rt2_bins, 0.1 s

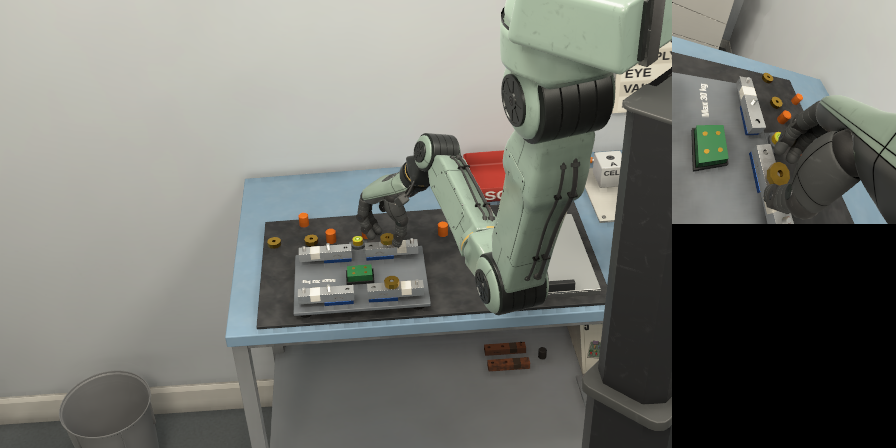R 596 -197 80, 0 0 -100, 100 7 0, 39, tips 19 27 148, 31 85 150, 8 85 149, -13 49 79. Base. Camera -502 911 1222, 61 -54 -58, -70 -71 -8

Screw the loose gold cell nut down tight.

0 130 130 127 128 128 128 168 128 128 128 128 128 128 128 128 128 128 128 128 128 128 128
